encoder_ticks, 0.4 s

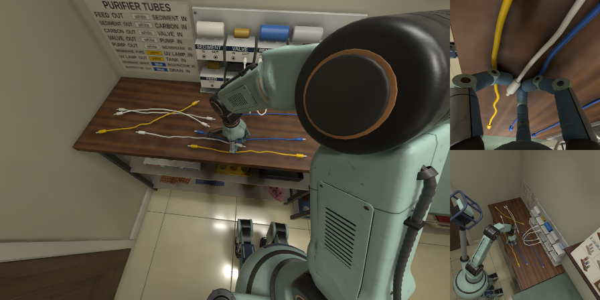R joints -31 23 105 -24 48 58, 408 197 4, 7 -20 -98, 98 -16 10, 11, tips 0 -30 133, 3 1 133, -8 -1 135. Torso joints 173. Base. Head 6 60. Camera 44 216 566, 49 5 -87, 10 -100 0
1692,2308,3239,1774,2599,2703,11,0,-30,133,3,1,133,-8,-1,135,173,0,0,2048,2112,2734

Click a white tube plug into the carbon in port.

1694,2318,3240,1771,2596,2705,22,0,-14,125,-19,-11,109,19,-11,108,173,0,0,2048,2112,2733
